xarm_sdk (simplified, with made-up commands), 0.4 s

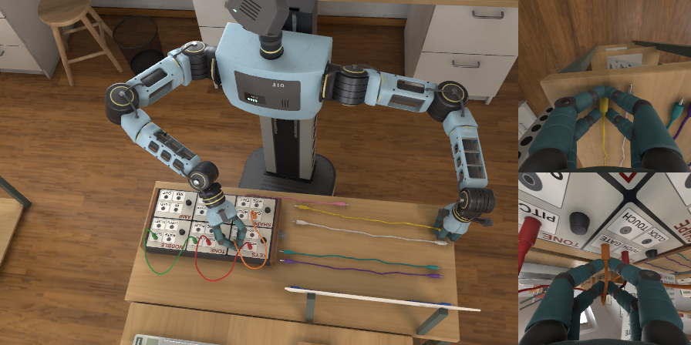R 544 9 95, 53 49 -69, -67 74 1, 1, tips 18 -7 130, 19 11 131, -19 6 130, -19 -5 130. L 333 582 18, 1 -13 -99, 100 3 0, 0, tips 18 4 131, 19 -5 131, -19 -11 130, -19 8 130. Base. Camera 965 296 1383, -45 -19 -87, -26 96 -8
right.set_servo_cartesian([544.4, 9.2, 94.7, 179.4, 46.4, -138.1])
right.set_gripper_position(11)
right.move_thumb(17.7, -6.9, 130.5)
right.move_index(18.6, 10.8, 130.9)
right.move_middle(-18.6, 5.9, 130.2)
right.move_ring(-18.6, -5.4, 130.0)
left.set_servo_cartesian([332.7, 582.2, 17.7, 180.0, 7.3, 92.0])
left.set_gripper_position(0)
left.move_thumb(18.5, 4.2, 130.6)
left.move_index(18.6, -4.8, 130.7)
left.move_middle(-18.6, -11.0, 130.2)
left.move_ring(-18.6, 8.2, 130.4)
base.move(0.0, 0.0, 0.0)

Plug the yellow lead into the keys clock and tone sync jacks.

right.set_servo_cartesian([538.9, 3.0, 115.3, 179.4, 46.3, -138.1])
right.set_gripper_position(329)
right.move_thumb(18.4, -31.5, 130.6)
right.move_index(18.6, 31.3, 130.6)
right.move_middle(-18.6, 30.6, 131.0)
right.move_ring(-18.6, -30.3, 131.0)
left.set_servo_cartesian([333.3, 575.8, 55.9, 179.9, 8.5, 92.0])
left.set_gripper_position(3)
left.move_thumb(18.4, -3.4, 127.1)
left.move_index(18.6, 7.7, 124.7)
left.move_middle(-18.6, -0.7, 125.8)
left.move_ring(-18.6, -2.3, 125.9)
